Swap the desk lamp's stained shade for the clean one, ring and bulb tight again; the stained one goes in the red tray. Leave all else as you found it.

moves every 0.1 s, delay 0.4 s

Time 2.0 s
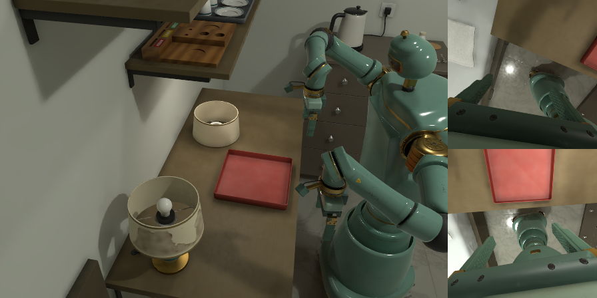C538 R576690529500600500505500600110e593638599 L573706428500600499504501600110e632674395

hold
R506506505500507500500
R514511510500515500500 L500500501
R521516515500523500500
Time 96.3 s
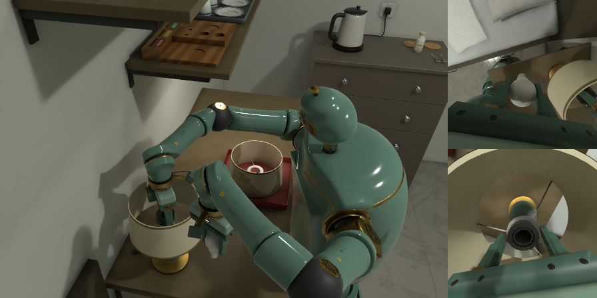C538 R457713441500600500549500413067e496664502 L495690394500600500423500564043e539640337

R501499500499446500500
R501499500499446500500
R500499500500446500500
R500500500500448500500
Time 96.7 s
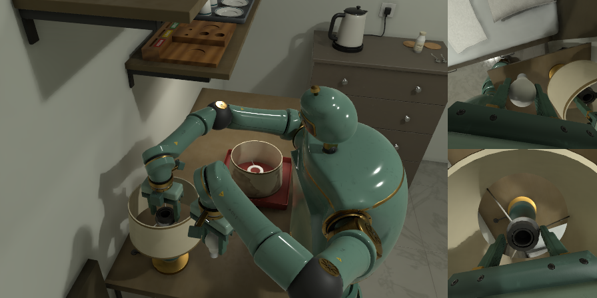C538 R457713442500600500597500477067e496662502 L495690394500600500423500564043e539640337

R501500500500458500500
R501499501500470500473
R501499500500483500500
R501499500
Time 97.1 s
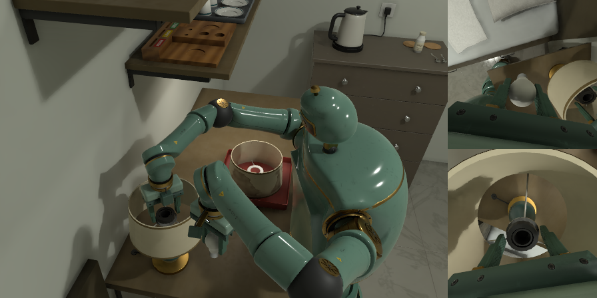C538 R457713441500600500582500557067e497660501 L495690394500600500423500564043e539640337

R502499501500509500500
R502499501500524500500
R502499501500539500500e497506500
R501499500500550500500
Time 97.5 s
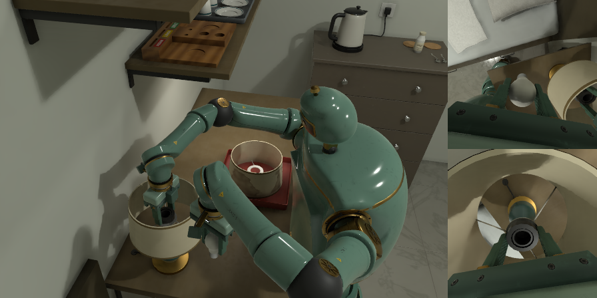C538 R457713441500600500547500588056e497659501 L495690394500600500423500564043e539640337

R501499500500555500500
R501499500500555500500
R501499500500555500500
R501499500500554500500
